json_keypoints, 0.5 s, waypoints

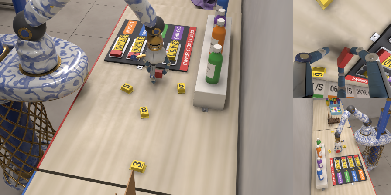R 483 179 43, 1 13 -99, 2 99 13, 61, tips 0 -45 147, 31 15 150, -32 15 150. Base. Camera 690 -927 945, -16 71 -68, 98 22 0
{"arm": {"points": [481.5, 163.1, 161.8, 481.7, 138.6, 37.6, 483.4, 218.7, 48.1], "thumb": [0.0, -44.9, 146.7], "index": [31.5, 15.2, 149.7], "middle": [-31.9, 15.3, 149.6]}, "base": [0.0, 0.0, 0.000]}

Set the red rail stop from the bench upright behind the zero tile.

{"arm": {"points": [484.1, 178.0, 184.9, 482.0, 144.4, 65.1, 483.5, 210.6, 64.8], "thumb": [0.0, -45.3, 146.7], "index": [20.6, 13.2, 147.7], "middle": [-21.0, 13.3, 147.6]}}
